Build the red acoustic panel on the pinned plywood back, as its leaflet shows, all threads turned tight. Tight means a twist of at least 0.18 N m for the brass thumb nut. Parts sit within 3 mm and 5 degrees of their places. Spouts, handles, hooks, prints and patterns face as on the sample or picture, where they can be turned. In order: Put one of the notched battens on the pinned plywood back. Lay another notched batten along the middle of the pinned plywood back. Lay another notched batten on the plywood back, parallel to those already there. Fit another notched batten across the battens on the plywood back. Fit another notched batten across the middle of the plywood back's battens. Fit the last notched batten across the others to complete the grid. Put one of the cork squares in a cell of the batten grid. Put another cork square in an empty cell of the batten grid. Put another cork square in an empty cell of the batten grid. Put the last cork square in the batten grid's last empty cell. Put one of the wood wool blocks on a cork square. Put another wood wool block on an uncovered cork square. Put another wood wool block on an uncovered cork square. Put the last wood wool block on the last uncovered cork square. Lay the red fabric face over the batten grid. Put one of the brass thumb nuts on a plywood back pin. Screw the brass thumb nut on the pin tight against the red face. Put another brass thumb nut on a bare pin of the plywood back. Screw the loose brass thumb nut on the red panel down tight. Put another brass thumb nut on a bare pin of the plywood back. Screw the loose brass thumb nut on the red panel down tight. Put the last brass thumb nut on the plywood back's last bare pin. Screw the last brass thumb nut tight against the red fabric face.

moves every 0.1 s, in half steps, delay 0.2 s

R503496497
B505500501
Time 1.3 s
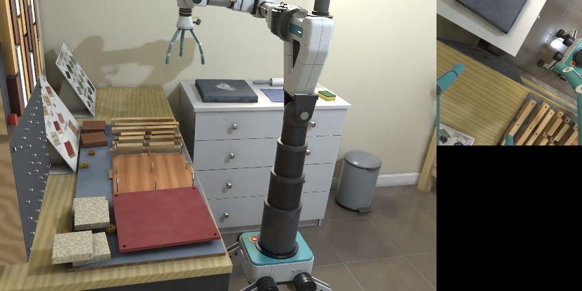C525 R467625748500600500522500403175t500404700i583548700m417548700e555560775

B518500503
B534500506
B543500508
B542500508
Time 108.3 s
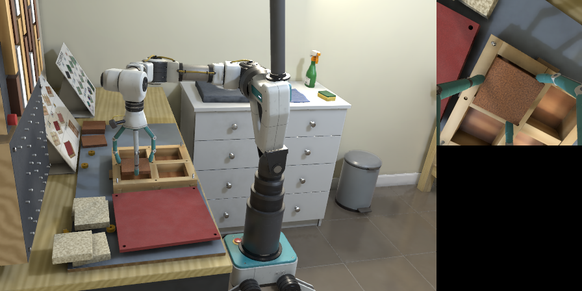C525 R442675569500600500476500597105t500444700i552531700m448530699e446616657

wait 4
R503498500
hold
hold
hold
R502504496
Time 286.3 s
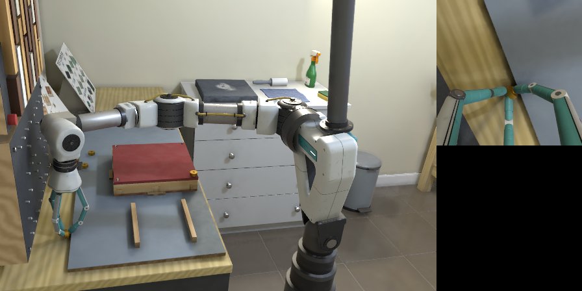C525 R405689493492600498579506440013t500488698i514507699m490505699e472620561

R508470501m507499498
R517470504i491499498
R533478511t500500501
R548486517m508498498
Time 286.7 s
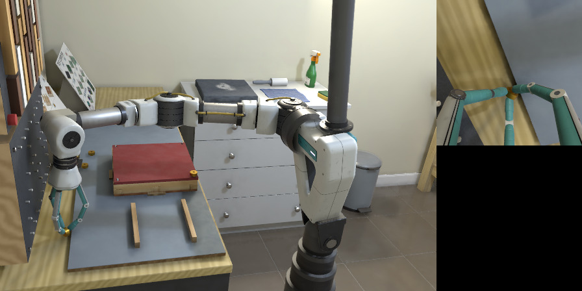C525 R406686493491600498579506439011t500490698i513505699m490506699e472619562

R556492521t500501500i494498498m506496498
R555498522t500500499i495499498m505497498
R541504515t500501499i494499498m506497498
R526508509m507498498
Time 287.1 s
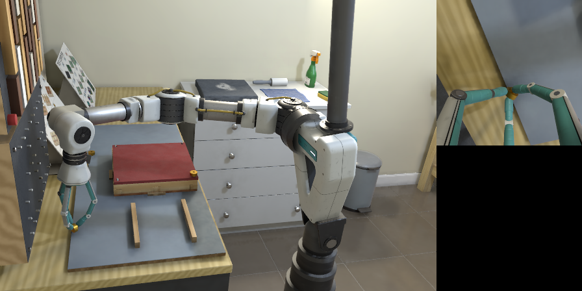C525 R413685496491600498579506440012t500489698i513505699m489505699e472619570

R514508501i494498498m507499498
hold
hold
hold
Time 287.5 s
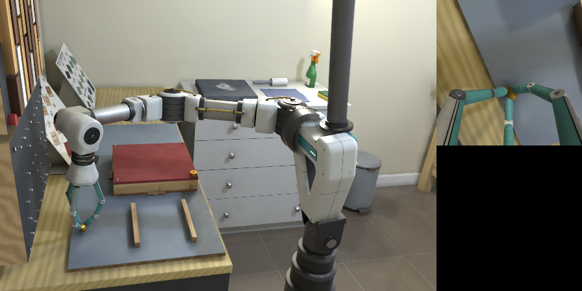C525 R416686497491600498579506439011t500489698i513505699m490505699e472620572

Ri493499498
hold
R504500502497500503500
R504500502494500505500
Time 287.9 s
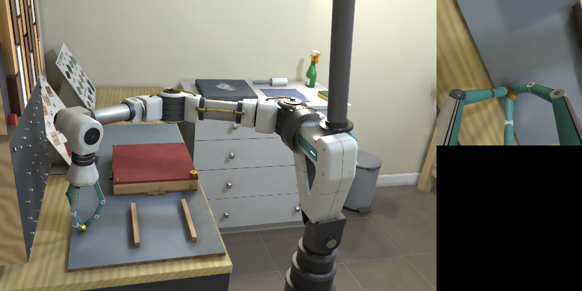C525 R416686497492600498579506440011t500489698i513505699m490505699e472620572

R505500503492500506500
R505500503491500508500i495499498m506499498e504504533
Ri498500500m502500500
R504500502495500504500t500499500i501500500m499500500
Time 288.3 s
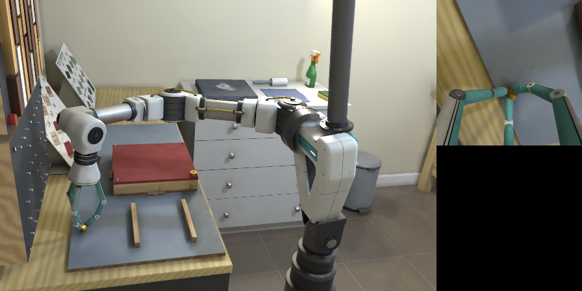C525 R416686497489599495579506439011t500489698i513505699m490505699e473620576

Rt500498500i501501500m499501500
Rt500497500i502501500m499501500
Rt500497500i502502500m498501500
Rt500495500i504503500m494503500
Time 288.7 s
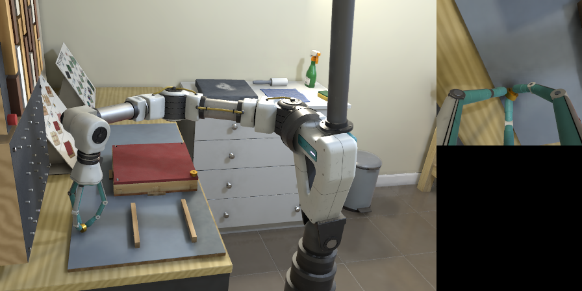C525 R416687497487599493579506439015t500487698i514506699m488506699e473620578

Rt500494501i503503500m494504500
Rt500495501i502503500
Rt500497501
Rt500496501i503502501m497502500
